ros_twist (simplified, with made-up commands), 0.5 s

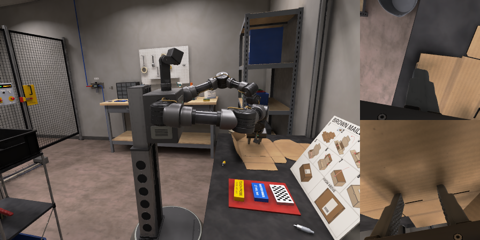R 581 81 18, 3 58 -81, -100 4 -1, 50. L 611 272 57, 1 0 -100, -4 -100 0, 0. Base. Camera 283 -1149 476, -14 96 -24, 99 13 -5

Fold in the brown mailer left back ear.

right_twist: {linear: {x: 0.000, y: 0.000, z: 0.000}, angular: {x: 0.00, y: 0.00, z: 0.00}}
right_gripper: {position: 0.052}
left_twist: {linear: {x: 0.113, y: -0.111, z: -0.071}, angular: {x: 0.00, y: 0.00, z: 0.00}}
left_gripper: {position: 0.000}
cmd_vel: {linear: {x: 0.000, y: 0.000}, angular: {z: 0.000}}
